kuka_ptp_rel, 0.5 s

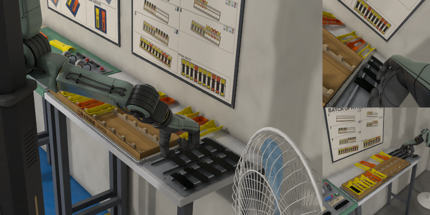R joints 90 -5 88 39 -64 -71, 209 -402 37, 6 -7 -100, 85 -52 9, 15, tips 22 32 128, 23 80 131, 8 53 90, -13 49 79. Torso joints 829. Base. Camera -1048 -806 870, 83 31 -46, 36 -93 2

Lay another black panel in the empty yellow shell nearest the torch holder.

PTP_REL {A1 -0.14, A2 0.36, A3 -2.24, A4 0.65, A5 1.80, A6 -1.26}
GRIP(15.5)
